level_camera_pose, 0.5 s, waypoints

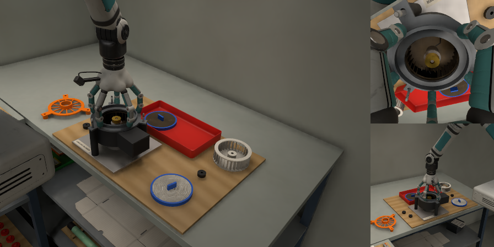R -173 519 858, 0 100 -1, 48 1 88, 123, tips 0 -71 147, 65 -22 147, 40 55 147, -41 56 147, -67 -22 147. Base. Camera 652, 4 53 84, 100 -7 0
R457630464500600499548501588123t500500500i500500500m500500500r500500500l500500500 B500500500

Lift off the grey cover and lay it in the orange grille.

R457621464500600499548501588107t500510501i480507500m487483500r513484500l520507500
